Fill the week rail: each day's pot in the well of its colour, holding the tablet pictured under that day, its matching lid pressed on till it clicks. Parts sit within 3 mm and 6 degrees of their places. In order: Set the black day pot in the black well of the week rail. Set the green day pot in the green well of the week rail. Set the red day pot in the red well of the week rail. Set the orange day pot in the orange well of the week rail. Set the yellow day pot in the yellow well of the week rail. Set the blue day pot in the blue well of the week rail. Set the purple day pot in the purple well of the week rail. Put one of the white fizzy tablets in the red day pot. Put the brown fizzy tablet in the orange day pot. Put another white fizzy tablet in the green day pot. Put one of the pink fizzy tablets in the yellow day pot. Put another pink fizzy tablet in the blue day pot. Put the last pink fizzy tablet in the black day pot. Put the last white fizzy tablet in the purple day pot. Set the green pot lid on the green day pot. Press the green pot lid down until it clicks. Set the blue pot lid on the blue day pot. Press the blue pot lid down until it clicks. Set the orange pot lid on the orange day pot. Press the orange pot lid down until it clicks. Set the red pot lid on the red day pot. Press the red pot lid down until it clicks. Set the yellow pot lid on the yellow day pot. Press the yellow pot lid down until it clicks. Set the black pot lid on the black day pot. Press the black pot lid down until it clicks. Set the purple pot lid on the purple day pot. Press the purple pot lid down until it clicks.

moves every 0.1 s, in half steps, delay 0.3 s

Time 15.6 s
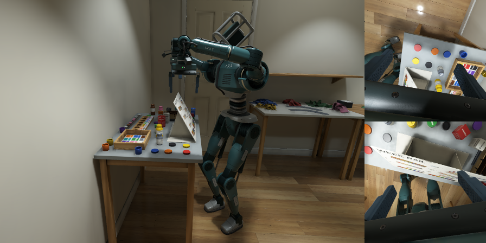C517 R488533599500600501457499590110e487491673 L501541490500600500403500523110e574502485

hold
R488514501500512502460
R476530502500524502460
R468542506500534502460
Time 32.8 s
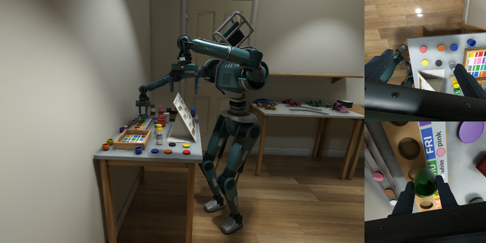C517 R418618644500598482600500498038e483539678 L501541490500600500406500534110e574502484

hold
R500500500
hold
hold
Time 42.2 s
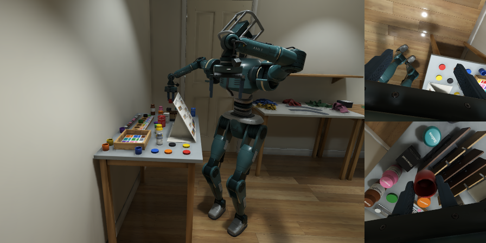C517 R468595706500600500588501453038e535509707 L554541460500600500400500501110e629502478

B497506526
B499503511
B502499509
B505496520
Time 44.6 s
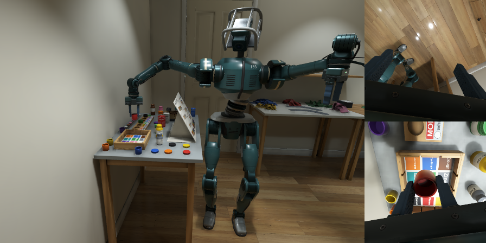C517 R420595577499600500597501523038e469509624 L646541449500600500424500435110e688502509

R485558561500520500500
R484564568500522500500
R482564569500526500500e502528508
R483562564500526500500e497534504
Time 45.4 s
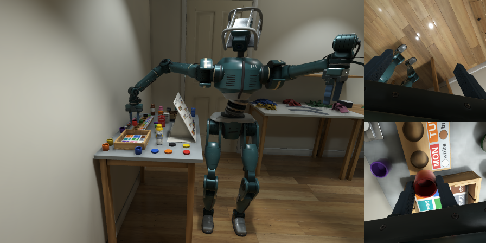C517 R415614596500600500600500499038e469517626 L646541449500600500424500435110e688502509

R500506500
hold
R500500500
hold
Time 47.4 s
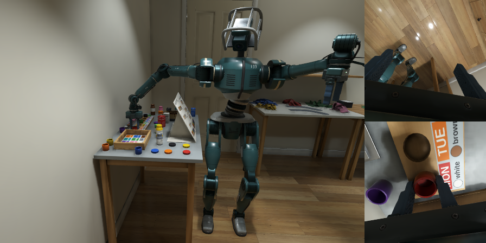C517 R414626600500600500600500497038e467523623 L646541449500600500424500435110e688502509

hold
R500484496
R496456487500498500500
R493448477503488501503
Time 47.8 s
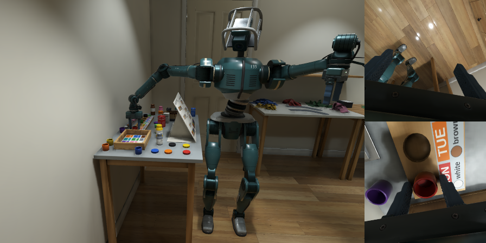C517 R414626600500600500600500497050e467523623 L646541449500600500424500435110e688502509

R488464466505474502500
R484484454505466502500e484500477
R480494445507462501500e481512469
R480496441507462501500e476510460
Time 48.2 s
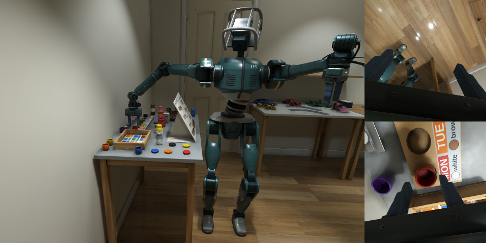C517 R413618596500600501600500502053e466518622 L646541449500600500424500435110e688502509

R479498439505462502500
R480500441505462502500
R478500442506462504500
R478498442506462504500
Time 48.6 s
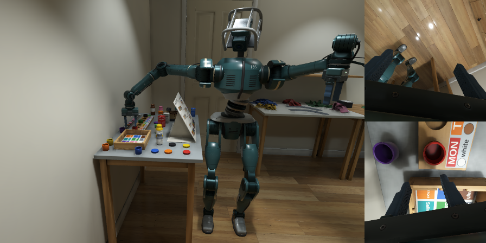C517 R409617585498600506596500529053e462520615 L646541449500600500424500435110e688502509

R477498440504462505500
R477500440504462505500
R478500442504462505500
R479500439504460505500
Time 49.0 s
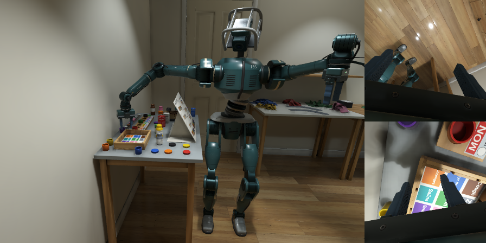C517 R404616573494599509584500555053e457521605 L646541449500600500424500435110e688502509

R477498440505462506500
R476498438504462507500
R478500437504462507500
R479500439504462507500
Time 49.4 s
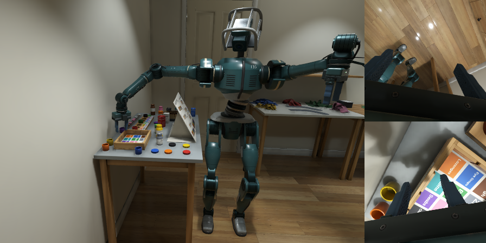C517 R399616560489599509565500576053e454523595 L646541449500600500424500435110e688502509

R476500438504462507500
R476500438503462505500
R478502437501462506500
R479502439501462506500
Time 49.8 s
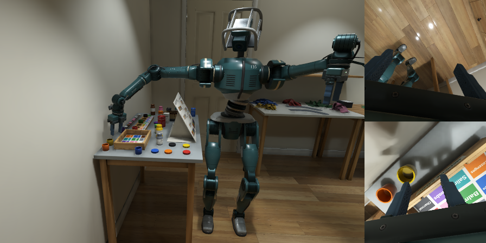C517 R395616547482598508542500591053e453525585 L646541449500600500424500435110e688502509

R476502438502462508500
R478504442501464506500
R482504449499468507500e504506454
R488502466500478504500e506502466
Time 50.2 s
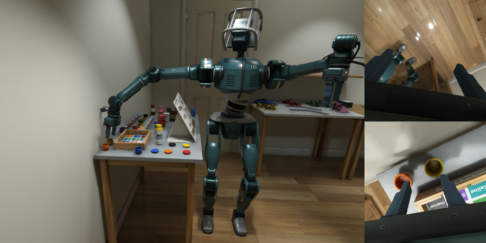C517 R390617534476597503515500599053e453528574 L646541449500600500424500435110e688502509

R493498481499490503500e503502483
hold
hold
hold
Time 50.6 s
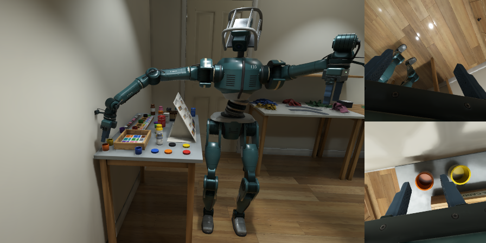C517 R387617525473596499495500600053e454529567 L646541449500600500424500435110e688502509

R503518501
R504534500
R503542501
R500538500
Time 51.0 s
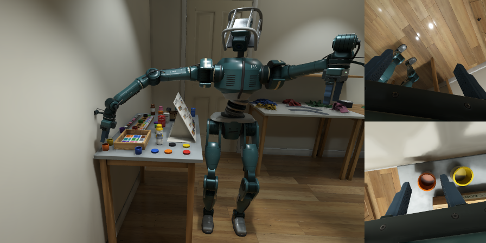C517 R387617525472596498495500600053e454529566 L646541449500600500424500435110e688502509

R500530500
R500520500500500500482
R500510500
R500504500
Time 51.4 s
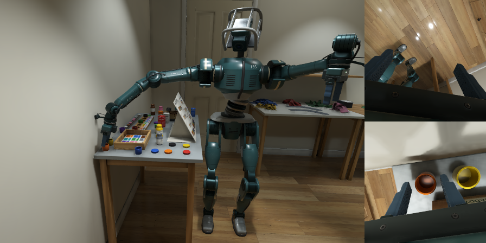C517 R387626525473596498495500600053e455534562 L646541449500600500424500435110e688502509

hold
hold
R502470504
R504438513500502500500
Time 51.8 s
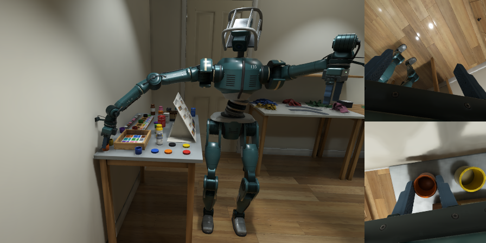C517 R387627525472596498495500600038e456535561 L646541449500600500424500435110e688502509

R510426539500512500500
R521438565502524499500
R525454588500528500500
R528468598500528500500
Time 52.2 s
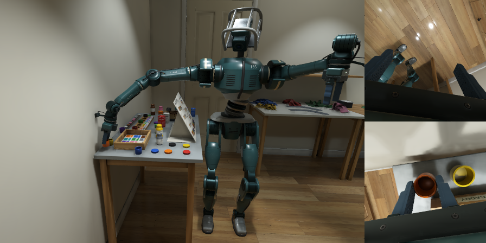C517 R388618528472596499498500600038e453528571 L646541449500600500424500435110e688502509

R527480596499530498500
R527490591501534497500
R525498588502538499500
R526500590502538499500e519492566
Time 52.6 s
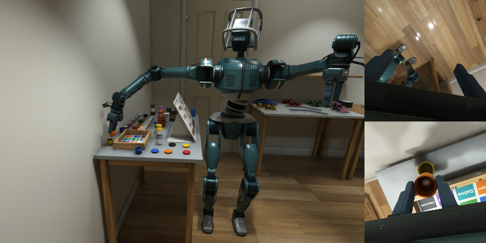C517 R394610547472596505520501598038e454524594 L646541449500600500424500435110e688502509

R529500595499538498500e525496568
R530502597499538498500e528494566
R530504597500538500500e530490561
R528506593502538499500e527490551
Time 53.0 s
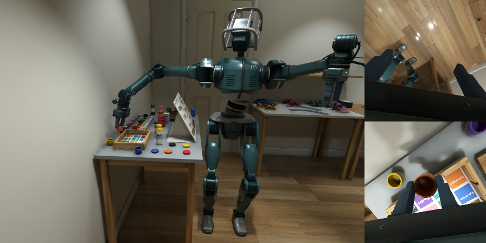C517 R399609566475596512545500589038e459523609 L646541449500600500424500435110e688502509

R527504591502538499500e527492547
R528504589500536500500e529492546
R529506595500532500500e535488549
R530506601499530498500e537490549
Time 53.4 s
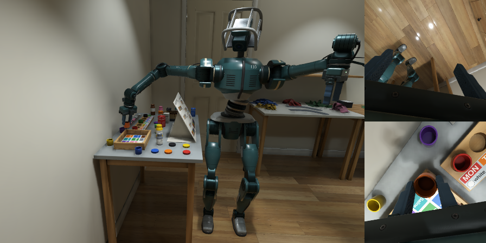C517 R405610586480596519568500573038e465521620 L646541449500600500424500435110e688502509

R530510597499532498500e537492544
R526514581500534500500e530502534
R518528556502522499500
R510540535
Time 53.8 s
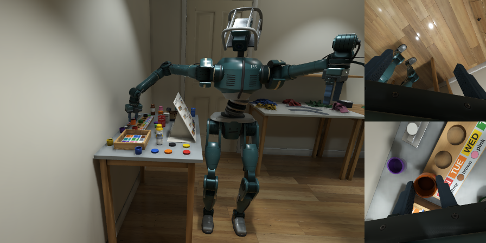C517 R412612606485596522583500555038e472519630 L646541449500600500424500435110e688502509

R503534516
R500518504
R500506500
hold
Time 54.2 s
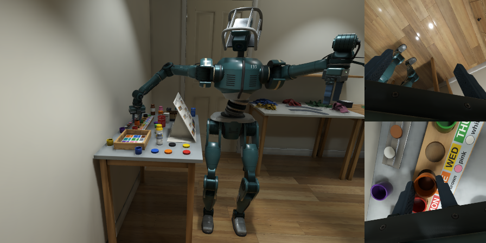C517 R414618615487596525588500547038e474521632 L646541449500600500424500435110e688502509

hold
R497504499
R498510501
R498514501
R500516500
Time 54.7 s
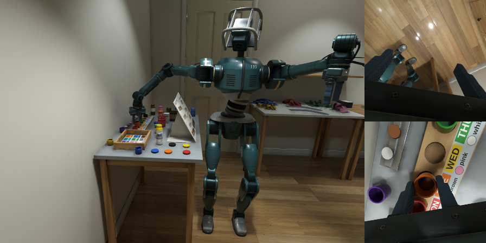C517 R414619615487596525588500547038e473522632 L646541449500600500424500435110e688502509

R500518500
R500518500
R500514500
R500510500
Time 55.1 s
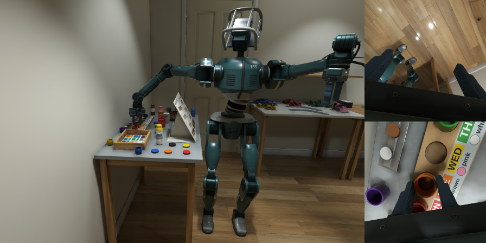C517 R414622615487596525588500547038e472523631 L646541449500600500424500435110e688502509

hold
hold
hold
R500502500498500501512
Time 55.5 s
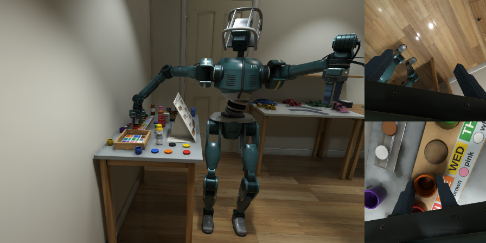C517 R414625615487596525588500547038e472525630 L646541449500600500424500435110e688502509

hold
hold
hold
R498484496
R496454493e508482512
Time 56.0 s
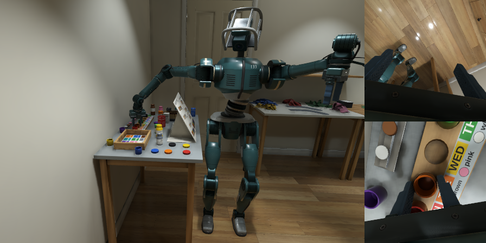C517 R414625615487596524588500547050e472525630 L646541449500600500424500435110e688502509

R492438479500496500503e506474508 Le500500500
R486444458500484500500e495476494
R476464434500474500500e480486477
R468482416500468500500e469504464
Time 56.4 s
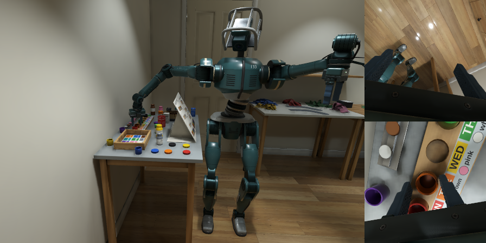C517 R413619614487596524588500547053e473521632 L646541449500600500424500435110e688502509

R463494407500466500500e465508455
R463498402500466500500e459510444
R464498400501466502500e460512442
R462500400501466502500e464516440
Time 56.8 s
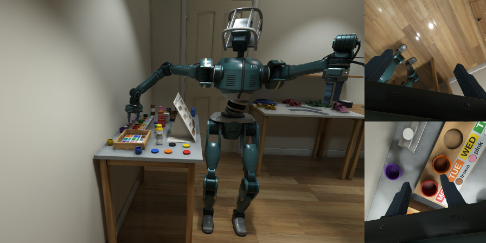C517 R408612599483596521578500563053e468521625 L646541449500600500424500435110e688502509

R462498400500466500500e468514435
R463498398500464500500e467512429
R463498398500466500500e473510426
R462502400498466501500
